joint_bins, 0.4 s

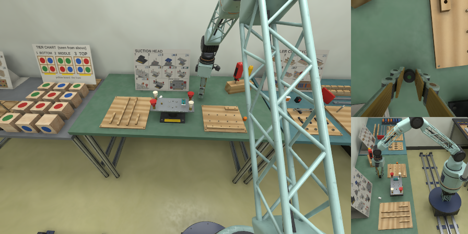R joints -4 48 86 0 46 -70, 913 68 40, 1 0 -100, -97 26 -1, 30. Torso joints 52. Camera 61 214 673, 69 3 -72, 5 -100 0

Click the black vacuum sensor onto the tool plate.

126 110 121 128 153 128 29 128
